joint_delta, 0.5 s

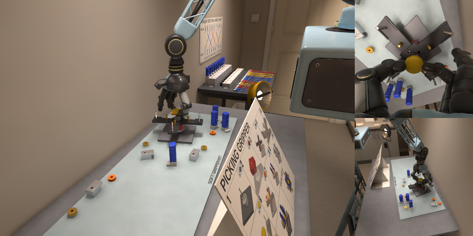R joints 55 63 37 111 -72 34 59, 599 -244 121, 0 1 -100, 89 -45 0, 31, tips 0 -28 157, 30 95 176, 0 26 159, -30 107 171. Torso joints 693. Camera 173 515 505, 44 -79 -43, -88 -47 -4

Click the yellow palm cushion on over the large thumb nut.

R488515483490487487510487t500513493i500500500m500478489r500501500
